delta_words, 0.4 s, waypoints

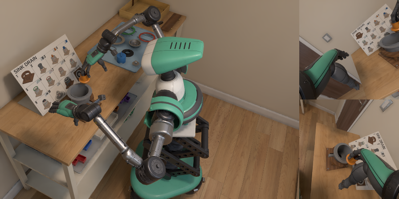R -201 1008 1140, 6 100 3, -87 7 -48, 96, tips 16 -12 123, 21 87 125, 3 114 124, -12 101 122, -28 105 102. L -282 965 791, -29 94 18, 81 34 -48, 96, tips 15 12 123, 21 -106 124, 4 -106 125, -13 -107 122, -28 -104 102. Base. Camera 1235, 7 72 69, 100 -10 0

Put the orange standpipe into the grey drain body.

R left 30 down 11 near 31 ccw 10t500501500m502503499r499497501l500500500 L right 0 B500500500
